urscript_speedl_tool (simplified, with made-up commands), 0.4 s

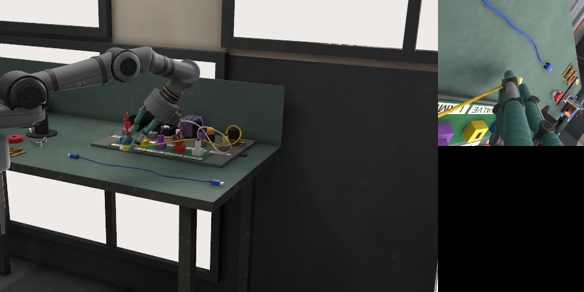R -274 505 1687, -61 79 1, -40 -30 -87, 21. Base. Camera 555, 1 29 96, 100 -3 0

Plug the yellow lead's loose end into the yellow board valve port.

speedl(in_tool([-0.065, 0.032, -0.085, 0.15, 0.48, 0.16]), a=5)
rq_move(255)
set_base([0.000, 0.000, 0.000])
